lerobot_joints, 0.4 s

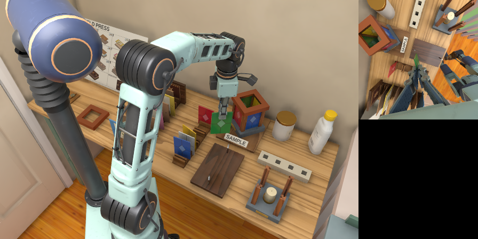R joints -53 18 -10 99 4 63 49, 366 332 1094, 0 1 -100, -13 -99 -1, 3. Torso joints 394. Base. Camera 117 -354 1846, 9 67 -73, 98 -17 -3
{"j1.pos": -52.8, "j2.pos": 18.0, "j3.pos": -10.3, "j4.pos": 99.0, "j5.pos": 3.9, "j6.pos": 62.9, "j7.pos": 48.6, "grip.pos": 2, "t1.pos": 393.7, "forward.pos": 0.0, "left.pos": 0.0, "turn_left.pos": 0.0}

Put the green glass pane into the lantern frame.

{"j1.pos": -38.4, "j2.pos": 14.4, "j3.pos": -9.7, "j4.pos": 101.8, "j5.pos": 2.7, "j6.pos": 64.4, "j7.pos": 6.0, "grip.pos": 0, "t1.pos": 393.7, "forward.pos": -0.1, "left.pos": 0.1, "turn_left.pos": 0.0}
